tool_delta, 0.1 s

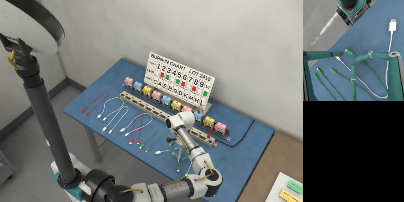R 96 1499 844, -9 94 -33, 26 34 90, 34, tips 0 -40 179, 13 7 168, -12 8 167. Base. Camera 2300, -3 75 66, 100 4 0

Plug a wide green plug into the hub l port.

R502497525500501498502t500497502i500500500m500500500 B500500500
